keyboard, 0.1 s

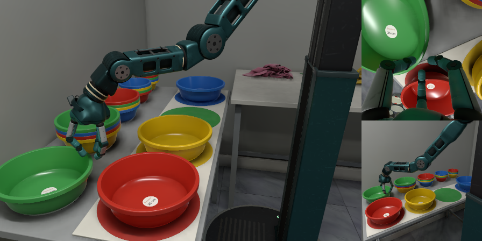R -245 393 687, -8 100 -3, 94 9 32, 30, tips 0 -23 152, 20 12 153, -20 12 153. Base. Camera 495, 0 40 91, 100 1 0

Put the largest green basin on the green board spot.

> f7 x2 thumb 0 2 0 index -2 -1 0 middle 2 -1 0
